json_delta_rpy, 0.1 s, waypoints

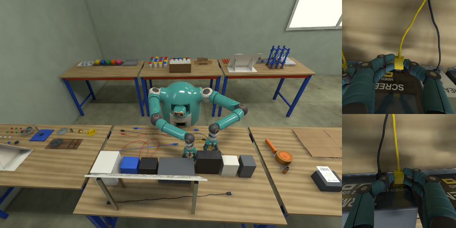R 519 79 910, 0 4 -100, -2 100 4, 15, tips 0 -17 144, 12 16 146, -12 15 146. L 469 234 939, 8 -1 -100, -2 100 -2, 17, tips 0 17 145, 12 -16 146, -12 -16 146. Base. Camera 1273 28 1966, -78 -8 -63, -7 100 -4

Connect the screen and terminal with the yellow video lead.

{"right": {"position": {"x": 10.1, "y": -1.3, "z": 0.0}, "rotation": {"roll": -0.5, "pitch": -0.6, "yaw": -0.4}, "grip": 0.01, "thumb": {"thumb_x": 0.0, "thumb_y": 29.2, "thumb_z": -15.1}, "index": {"index_x": 0.0, "index_y": -24.9, "index_z": -12.0}, "middle": {"middle_x": 0.0, "middle_y": -24.7, "middle_z": -12.0}}, "left": {"position": {"x": 1.9, "y": 0.8, "z": -1.5}, "rotation": {"roll": -0.5, "pitch": 0.2, "yaw": 0.4}, "grip": 0.01, "thumb": {"thumb_x": 0.0, "thumb_y": -15.7, "thumb_z": -6.2}, "index": {"index_x": 0.0, "index_y": 12.0, "index_z": -4.9}, "middle": {"middle_x": 0.0, "middle_y": 12.9, "middle_z": -4.8}}, "base": {"forward": 0.1, "left": 0.3, "turn_left": 0.0}}
